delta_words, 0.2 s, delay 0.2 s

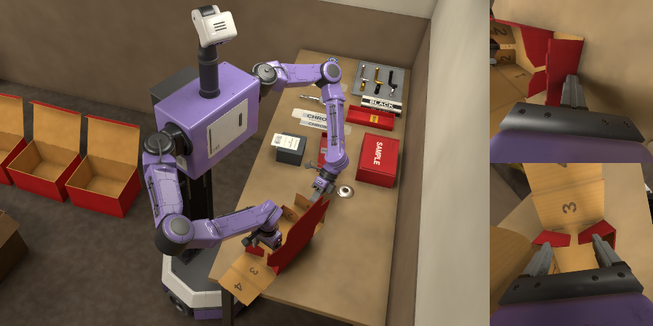R 102 1359 824, 2 100 -2, -75 3 66, 77. L 293 1399 1053, -40 80 -46, 52 61 60, 0. Base. Camera 1440, 2 74 67, 100 -2 0

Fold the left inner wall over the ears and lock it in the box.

R down 11 near 3 tipaway 0 open 1 L left 18 up 27 near 22 tipnear 4 tipleft 4
